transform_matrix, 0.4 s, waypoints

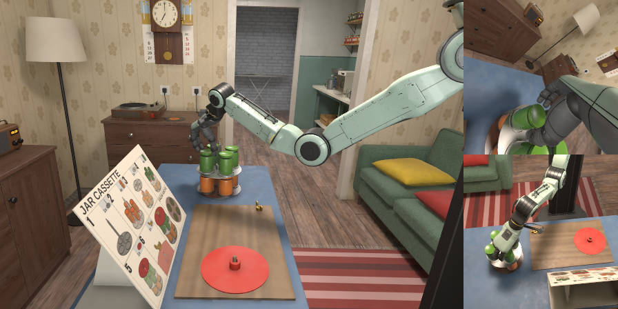R 696 -413 193, -17 -18 -97, 71 -70 0, 64, tips 19 14 149, 31 97 150, 8 97 150, -14 49 77. Base. Camera 599 692 563, 0 -94 -33, -100 -1 2
matrix: 0.681 0.712 -0.173 0.696 0.689 -0.702 -0.181 -0.413 -0.250 0.004 -0.968 0.193; gripper: 0.064; thumb: 0.019 0.014 0.149; index: 0.031 0.097 0.150; middle: 0.008 0.097 0.150; ring: -0.014 0.049 0.077
base: 0.000 0.000 0.000

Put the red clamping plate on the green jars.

matrix: 0.765 0.634 -0.115 0.686 0.626 -0.773 -0.100 -0.331 -0.152 0.005 -0.988 0.217; gripper: 0.043; thumb: 0.019 0.025 0.149; index: 0.031 0.085 0.150; middle: 0.008 0.086 0.150; ring: -0.013 0.048 0.080
